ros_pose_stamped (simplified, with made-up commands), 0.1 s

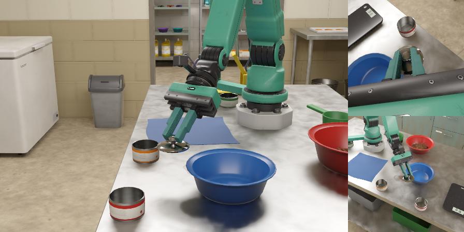R 493 121 112, 77 19 -61, 24 -97 0, 19. Camera 1061 731 413, -65 -70 -30, -73 68 -1
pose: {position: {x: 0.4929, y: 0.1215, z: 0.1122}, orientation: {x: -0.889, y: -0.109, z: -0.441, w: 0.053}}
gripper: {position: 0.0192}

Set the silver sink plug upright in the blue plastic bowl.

pose: {position: {x: 0.4534, y: 0.1788, z: 0.1105}, orientation: {x: -0.886, y: -0.168, z: -0.425, w: 0.081}}
gripper: {position: 0.0000}
